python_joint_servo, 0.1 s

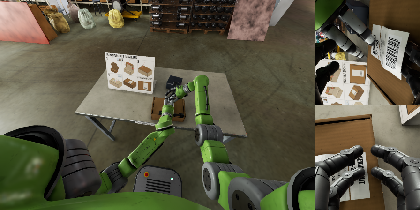R joints -3 19 43 42 85 -118 53, 613 6 110, 3 71 -71, 100 -4 1, 10, tips 18 -13 147, 18 13 147, -18 13 146, -18 -12 146. L joints -41 -30 47 97 -17 -75 63, 526 -7 141, 89 -5 -46, -46 -3 -89, 93, tips 18 57 146, 18 -52 147, -18 -52 147, -18 56 146. Torso joints 670. Base. Camera 104 11 708, 58 8 -81, 14 -99 0
right.servo_j([-0.050, 0.329, 0.751, 0.734, 1.483, -2.062, 0.926])
right.gripper.move(0.010)
right.move_thumb(0.018, -0.013, 0.147)
right.move_index(0.018, 0.013, 0.147)
right.move_middle(-0.018, 0.013, 0.146)
right.move_ring(-0.018, -0.012, 0.146)
left.servo_j([-0.713, -0.519, 0.826, 1.695, -0.291, -1.303, 1.092])
left.gripper.move(0.093)
left.move_thumb(0.018, 0.057, 0.146)
left.move_index(0.018, -0.052, 0.147)
left.move_middle(-0.018, -0.052, 0.147)
left.move_ring(-0.018, 0.056, 0.146)
torso.move(0.670)
base.move(0.000, 0.000, 0.000)

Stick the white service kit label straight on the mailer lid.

right.servo_j([-0.050, 0.330, 0.750, 0.731, 1.484, -2.065, 0.928])
right.move_middle(-0.018, 0.012, 0.147)
right.move_ring(-0.018, -0.012, 0.147)
left.servo_j([-0.742, -0.555, 0.841, 1.721, -0.270, -1.359, 1.119])
left.gripper.move(0.086)
left.move_thumb(0.018, 0.052, 0.147)
left.move_index(0.018, -0.043, 0.147)
left.move_middle(-0.018, -0.042, 0.147)
left.move_ring(-0.018, 0.049, 0.147)
